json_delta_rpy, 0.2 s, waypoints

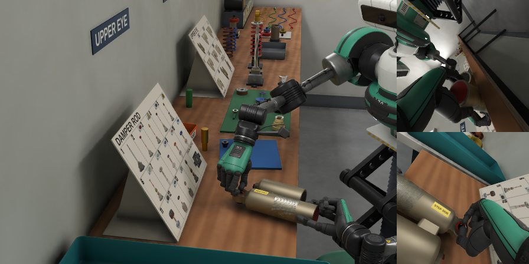R 644 97 33, 1 2 -100, 77 64 2, 0, tips 17 36 105, 19 57 106, 6 44 74, -10 40 66, -21 39 60. L 516 239 32, 63 -78 0, 78 63 3, 49, tips 15 -14 124, 24 -78 125, 6 -77 126, -10 -43 56, -22 -42 51. Base. Camera 1161 1252 767, -30 -87 -40, -94 33 0

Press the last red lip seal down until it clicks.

{"right": {"position": {"x": 2.5, "y": -3.7, "z": -15.3}, "rotation": {"roll": -0.9, "pitch": 0.9, "yaw": -0.2}, "grip": 0.21, "thumb": {"thumb_x": -1.0, "thumb_y": -13.0, "thumb_z": 3.0}, "index": {"index_x": -4.0, "index_y": 20.0, "index_z": 5.0}, "middle": {"middle_x": -0.1, "middle_y": 0.1, "middle_z": 0.2}, "ring": {"ring_x": -0.1, "ring_y": 0.2, "ring_z": 0.4}, "little": {"little_x": 0.2, "little_y": 0.0, "little_z": 0.1}}, "left": {"position": {"x": 3.6, "y": -1.9, "z": -1.4}, "rotation": {"roll": 0.4, "pitch": -0.4, "yaw": -0.6}, "grip": 0.35, "thumb": {"thumb_x": -0.9, "thumb_y": -43.9, "thumb_z": -14.0}, "index": {"index_x": -2.4, "index_y": 23.2, "index_z": -5.2}, "middle": {"middle_x": 0.4, "middle_y": 19.7, "middle_z": -6.8}, "ring": {"ring_x": -0.1, "ring_y": -0.2, "ring_z": -0.2}, "little": {"little_x": 0.4, "little_y": 0.0, "little_z": 0.1}}, "base": {"forward": 0.1, "left": -0.1, "turn_left": 0.0}}
